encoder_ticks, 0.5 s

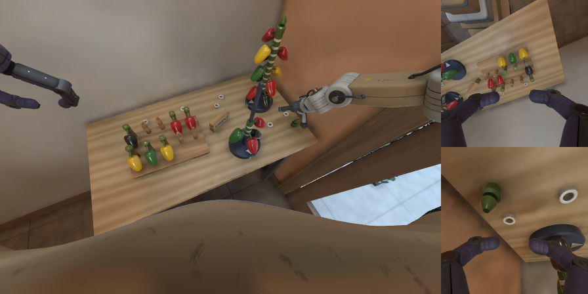R joints 79 37 -123 73 -25 -18 37, 550 -355 846, 53 -1 -85, 3 100 0, 39, tips 0 -28 130, 0 27 130. L joints 155 45 -111 134 -78 41 84, 287 280 1217, 16 -1 -99, 3 100 0, 39, tips 0 28 130, 0 -28 131. Torso joints 587. Base. Camera 80 -4 1436, 45 -3 -89, -6 -100 0
2951,2473,652,2878,1766,1842,2473,39,0,-28,130,0,27,130,3808,2563,787,3570,1164,2512,3005,39,0,28,130,0,-28,131,587,0,0,2048

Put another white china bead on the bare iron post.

2876,2452,646,2777,1884,1865,2404,39,0,-28,130,0,27,131,3809,2562,787,3569,1163,2513,3004,40,0,29,130,0,-28,131,587,0,0,2048
